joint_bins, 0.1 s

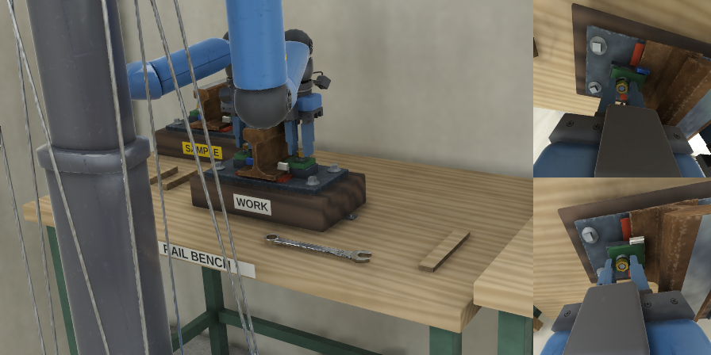R joints -11 -6 109 0 -103 -159, 388 -155 143, 0 0 -100, 17 99 0, 28. L joints -34 8 93 0 -101 25, 418 -11 143, 0 0 -100, -16 -99 0, 22. Torso joints 812. Base. Camera -1060 -743 631, 86 40 -33, 40 -91 -8

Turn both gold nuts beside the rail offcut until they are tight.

128 128 128 128 128 131 41 128 128 128 128 128 125 30 128 128 128 128
